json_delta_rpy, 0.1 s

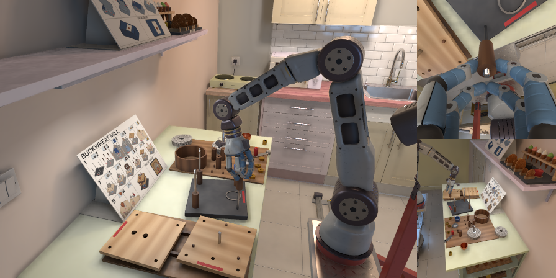R 644 -74 185, -30 13 -94, -41 -91 1, 19, tips 19 -17 147, 18 18 147, -18 7 143, -18 -7 143. Base. Camera 550 812 746, 22 -88 -43, -97 -25 1

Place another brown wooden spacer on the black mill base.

{"arm": {"position": {"x": 0.3, "y": -0.7, "z": -14.5}, "rotation": {"roll": 1.5, "pitch": 3.4, "yaw": 0.1}, "grip": 0.04}}
